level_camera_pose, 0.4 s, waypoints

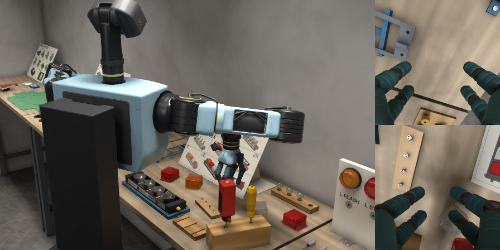R 147 699 1391, 0 100 0, 72 0 70, 31, tips 19 -24 131, 19 24 131, -19 23 131, -19 -23 131. L -269 701 1769, 0 100 0, -53 0 -85, 66, tips 19 41 130, 19 -42 131, -19 -41 131, -19 41 131. Base. Camera 1666, 0 33 94, 100 1 0
R537675598500600500572500570031t500500500i500500500m500500500r500500500 L433675692500600500447500415066t500500500i500500500m500500500r500500500 B500500500

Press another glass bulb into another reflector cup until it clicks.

R580676598500600500590500544032t500499500i500501500m500501500 Li500499500m500499500r500501500
